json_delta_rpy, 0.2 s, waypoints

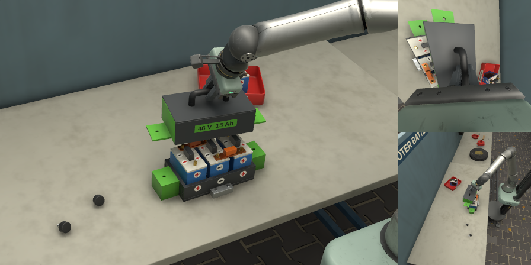R 522 304 1076, 49 8 -87, 87 -12 48, 15. Camera -519 916 1918, 68 -39 -63, -45 -89 6

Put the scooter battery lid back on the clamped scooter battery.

{"arm": {"position": {"x": -38.8, "y": 6.6, "z": -0.6}, "rotation": {"roll": 0.1, "pitch": -0.5, "yaw": 6.0}, "grip": 0.00}}
